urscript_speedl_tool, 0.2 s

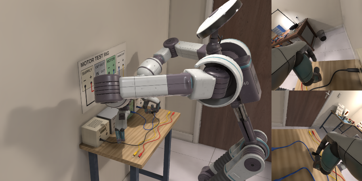R 109 873 1619, 0 100 0, 97 0 23, 0, tips 24 45 133, 27 70 135, 9 56 79. L -91 854 1271, -1 100 0, -2 0 100, 12, tips 24 -35 133, 26 -81 135, 9 -54 93. Base. Camera 931, 0 40 92, 100 0 0

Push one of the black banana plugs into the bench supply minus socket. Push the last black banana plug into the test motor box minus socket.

speedl(in_tool([-0.060, -0.065, 0.000, 0.00, -0.02, -1.03]), a=5) # right
rq_move(255) # right
set_thumb([0.000, 0.000, 0.000]) # right
set_index([0.000, 0.000, 0.000]) # right
set_middle([0.000, 0.000, 0.000]) # right
speedl(in_tool([-0.064, -0.056, 0.013, 0.02, 0.00, -1.23]), a=5) # left
rq_move(230) # left
set_thumb([0.000, 0.000, 0.000]) # left
set_index([0.000, 0.000, 0.000]) # left
set_middle([0.000, 0.000, 0.000]) # left
set_base([0.000, 0.000, 0.00])
